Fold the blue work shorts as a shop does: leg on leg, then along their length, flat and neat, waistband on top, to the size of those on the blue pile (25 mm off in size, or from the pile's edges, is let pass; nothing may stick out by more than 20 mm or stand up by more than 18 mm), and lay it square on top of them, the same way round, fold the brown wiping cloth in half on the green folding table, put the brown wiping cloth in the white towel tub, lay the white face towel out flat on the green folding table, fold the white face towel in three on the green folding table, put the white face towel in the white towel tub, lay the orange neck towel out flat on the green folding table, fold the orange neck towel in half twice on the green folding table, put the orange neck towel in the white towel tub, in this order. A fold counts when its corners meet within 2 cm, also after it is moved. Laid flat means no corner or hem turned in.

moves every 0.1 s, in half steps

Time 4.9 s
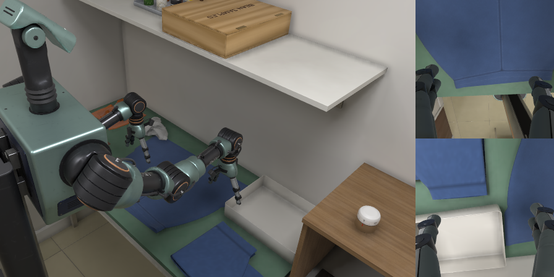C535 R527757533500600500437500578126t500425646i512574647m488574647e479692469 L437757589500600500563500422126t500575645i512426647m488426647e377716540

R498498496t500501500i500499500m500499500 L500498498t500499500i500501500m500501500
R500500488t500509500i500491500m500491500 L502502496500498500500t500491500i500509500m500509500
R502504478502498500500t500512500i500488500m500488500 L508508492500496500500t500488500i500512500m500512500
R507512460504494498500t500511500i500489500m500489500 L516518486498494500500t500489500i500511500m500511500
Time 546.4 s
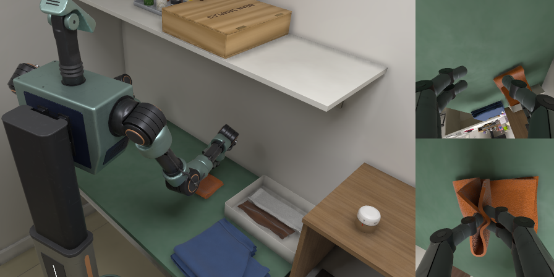C535 R512780600469589532561545435000t500490646i512505647m488506647e487729513 L431771654538586466590473533051t500534645i512467647m488466647e375714601

R510516484
R510516486502500502500
R510516486
R510518486
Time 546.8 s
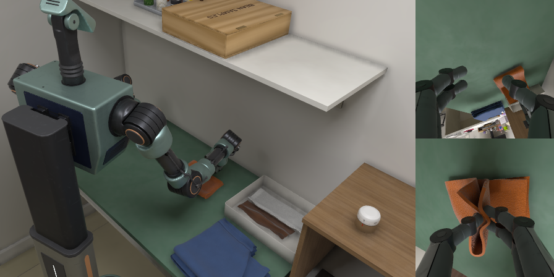C535 R514784597468589533561546435000t500490646i512505647m488506647e489729511 L431771654538586466590473533051t500534645i512467647m488466647e375714601

R508518488502500500500
R506516488
R504512492
R502506494
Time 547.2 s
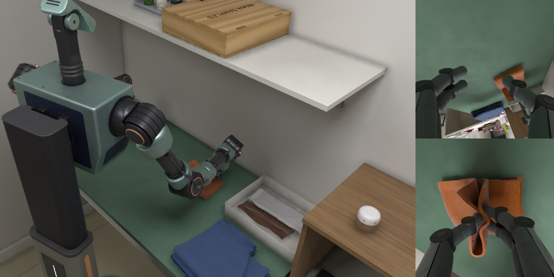C535 R516788595468589534561546436000t500490646i512505647m488506647e490729509 L431771654538586466590473533051t500534645i512467647m488466647e375714601

hold
hold
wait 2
R500502498502500502500
R502504496
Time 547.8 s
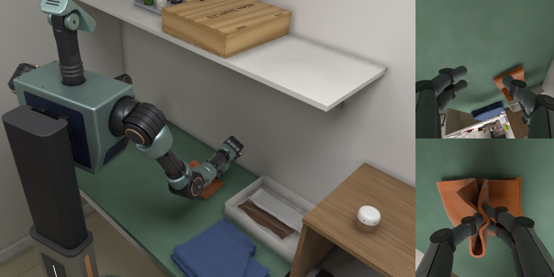C535 R516789595468588534561547436000t500490646i512505647m488506647e490729509 L431771654538586466590473533051t500534645i512467647m488466647e375714601

R504506494
R504510492
R504512492
R504514492502500502500
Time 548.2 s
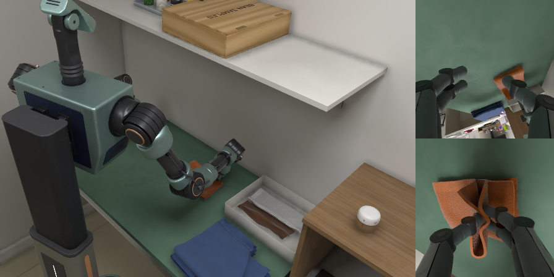C535 R517791594467588534561547436000t500490646i512505647m488506647e491729508 L431771654538586466590473533051t500534645i512467647m488466647e375714601

R504514492
R506514492502500502500
R504514494
R504512494502500500500
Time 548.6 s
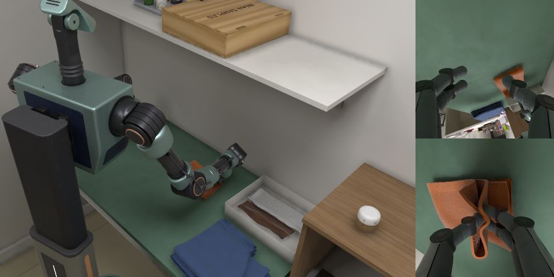C535 R519795592466587535560549437000t500490646i512505647m488506647e492728508 L431771654538586466590473533051t500534645i512467647m488466647e375714601

R502508496502500500500
R500506496
hold
hold
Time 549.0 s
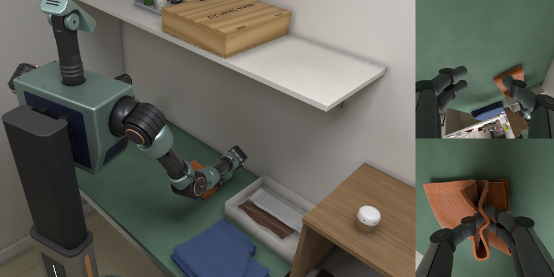C535 R519797592466587536560550437000t500490646i512505647m488506647e492728508 L431771654538586466590473533051t500534645i512467647m488466647e375714601

hold
R502500494498500498500t500520490
R504502492496500496500t500511494i500493496m500494496
R506500492494500494500t500493498i500512499m500512499
R504500492494500494500t500478499i500522499m500523499
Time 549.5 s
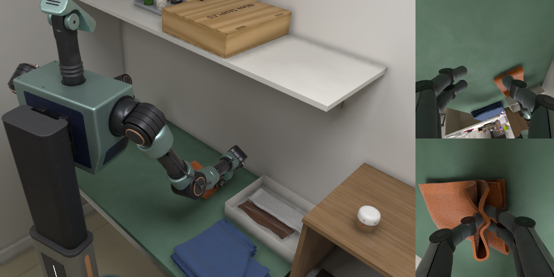C535 R520797591468589534561546436001t500489646i512507647m488508646e492728508 L431771654538586466590473533051t500534645i512467647m488466647e375714601

R504500492494500494500t500475500i500525500m500526500
R504500490494500496500i500521500
R506500492496500496500t500492500i500511500
R506498492496500494500m500503500
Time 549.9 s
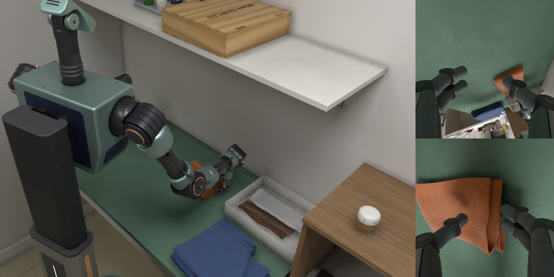C535 R521798589471591530562542434050t500466646i512532647m488532646e492728509 L431771654538586466590473533051t500534645i512467647m488466647e375714601

R506498492494500494500i500501500
R504500492494500494500
R504500492494500494500
R504500492494500496500
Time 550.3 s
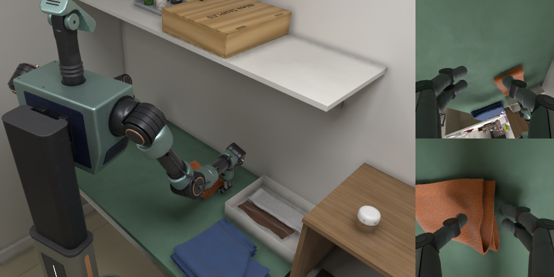C535 R523798588475593526564536432050t500465646i512533647m488533646e491729509 L431771654538586466590473533051t500534645i512467647m488466647e375714601

R504498492494500496500
R504498492494500494500
R504498492494500494500
R502498494496500494500
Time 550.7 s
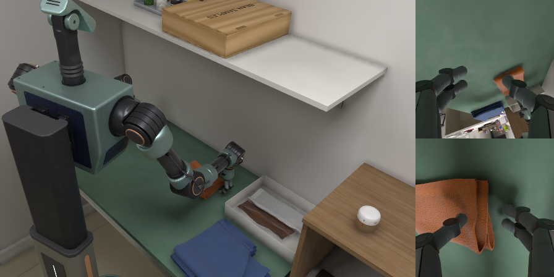C535 R524798587479595522565531431050t500465646i512533647m488533646e491729509 L431771654538586466590473533051t500534645i512467647m488466647e375714601

R502496496496500494500
R502498494494500496500
hold
R500498498
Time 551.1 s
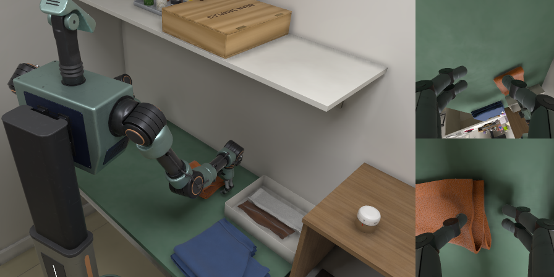C535 R525798586482597519566526430050t500465646i512533647m488533646e490729510 L431771654538586466590473533051t500534645i512467647m488466647e375714601

hold
hold
R496496496502500500500
R494494494504500502500
R490492492506500504500
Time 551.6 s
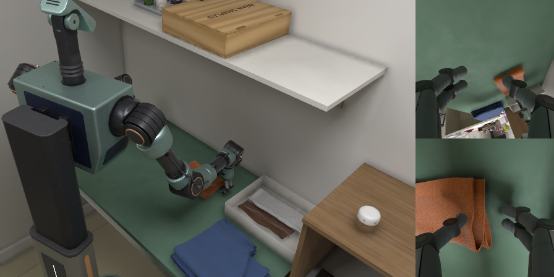C535 R524798585481596520566527430050t500465646i512533647m488533646e490729509 L431771654538586466590473533051t500534645i512467647m488466647e375714601

R488490492506500506500
R486488490508500506500
R484490490510500508500
R482490490510500508500
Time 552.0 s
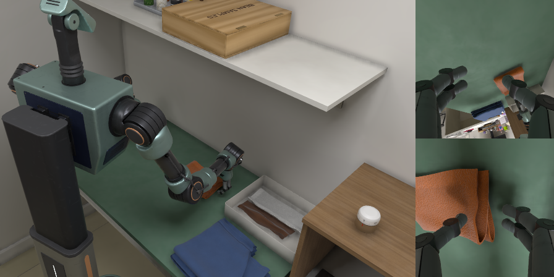C535 R522796584477594524565533432050t500465646i512533647m488533646e490730504 L431771654538586466590473533051t500534645i512467647m488466647e375714601

R482490490508500508500
R482492494508500508500
R484496494510500508500
R484496494510500508500
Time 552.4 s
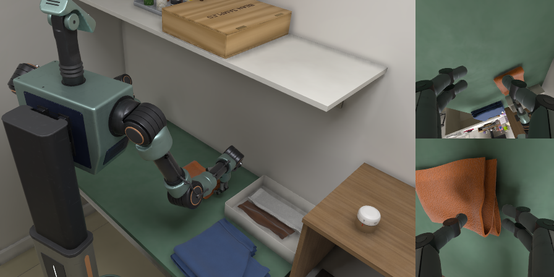C535 R518795582471590532562543434050t500465646i512533647m488533646e490731499 L431771654538586466590473533051t500534645i512467647m488466647e375714601

R482498496508500506500
R480498500506500506500
R478498500504500506500
R478498502504500504500
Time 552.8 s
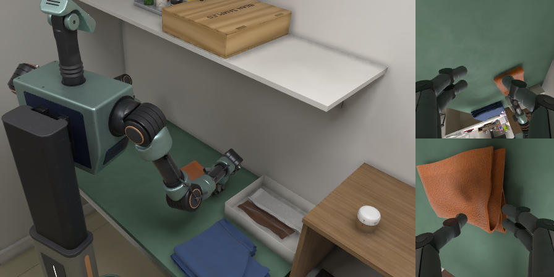C535 R515795582467588535560548436050t500465646i512533647m488533646e489732496 L431771654538586466590473533051t500534645i512467647m488466647e375714601

R480498506506500504500
R484500510
R484500512
R486500514
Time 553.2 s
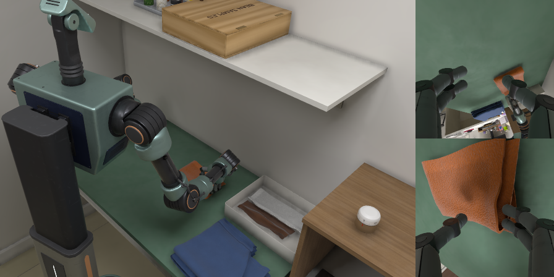C535 R510795584465586538559551438050t500465646i512533647m488533646e487733497 L431771654538586466590473533051t500534645i512467647m488466647e375714601

R486498512
R488498510
R488498510
R490498508
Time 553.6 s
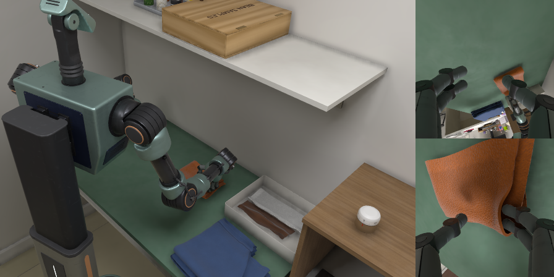C535 R507795587465586538559551438050t500465646i512533647m488533646e485733499 L431771654538586466590473533051t500534645i512467647m488466647e375714601

R494498504
R496498500
hold
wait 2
Rt500505500i500495500m500495500
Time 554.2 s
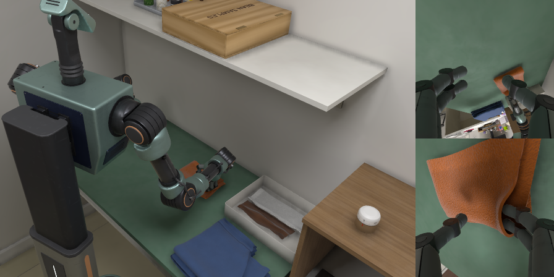C535 R507795588465586538559551438050t500465646i512533647m488533646e484733499 L431771654538586466590473533051t500534645i512467647m488466647e375714601

hold
Rt500505500i500495500m500495500
Rt500505500i500495500m500495500
Rt500505500i500495500m500495500
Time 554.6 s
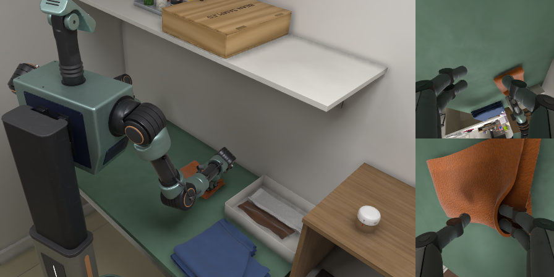C535 R507795588465586538559551438040t500471646i512528647m488528646e484733499 L431771654538586466590473533051t500534645i512467647m488466647e375714601

Rt500505500i500495500m500495500
Rt500505500i500495500m500495500
Rt500505500i500495500m500495500
Rt500505500i500495500m500495500
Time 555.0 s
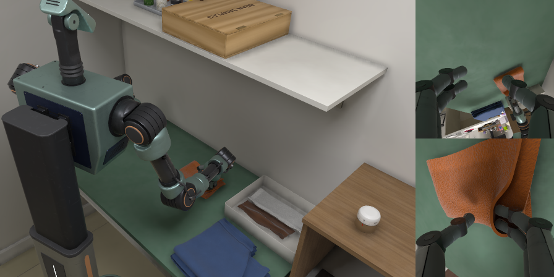C535 R507795588465586538559551438027t500477646i512522647m488522646e484733499 L431771654538586466590473533051t500534645i512467647m488466647e375714601

Rt500505500i500495500m500495500
Rt500505500i500495500m500495500
Rt500505500i500495500m500495500
Rt500505500i500495500m500495500
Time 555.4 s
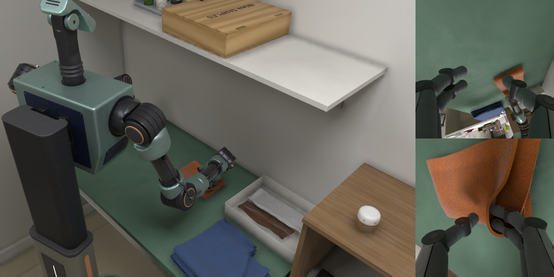C535 R507795588465586538559551438016t500483646i512516647m488516647e484733499 L431771654538586466590473533051t500534645i512467647m488466647e375714601

Rt500505500i500495500m500495500
Rt500505500i500495500m500495500
Rt500505500i500495500m500495500
Rt500505500i500494500m500495500
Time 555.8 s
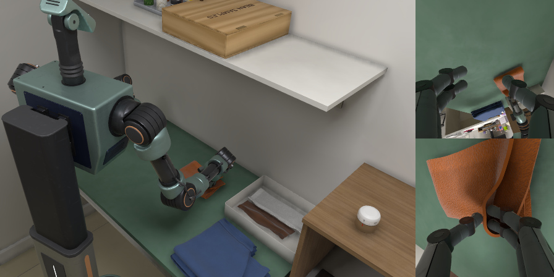C535 R507795588465586538559551438004t500489646i512511647m488511647e484733499 L431771654538586466590473533051t500534645i512467647m488466647e375714601

Rt500505500i500494500m500495500
Rt500505500i500494500m500495500
Rt500506499i500493499m500494499
Rt500502499i500492499m500493499
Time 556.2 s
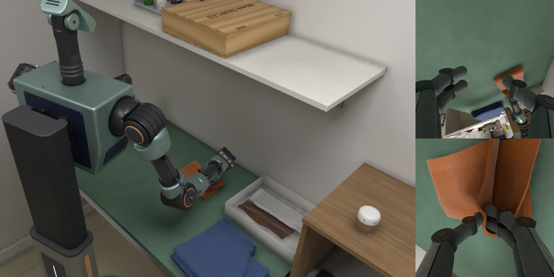C535 R507795588465586538559551438000t500491647i512508648m488508648e484733499 L431771654538586466590473533051t500534645i512467647m488466647e375714601

Rm500492499
Rt500510496i500492496m500493497
Rt500517493i500489494m500490495
Rt500522490i500486492m500487492
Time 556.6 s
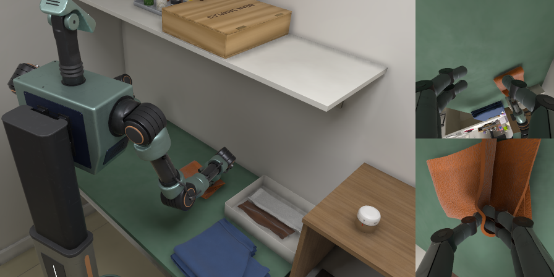C535 R507795588465586538559551438000t500491647i512505648m488506648e484733499 L431771654538586466590473533051t500534645i512467647m488466647e375714601

hold
R500498498
R502500496
Rm500486494
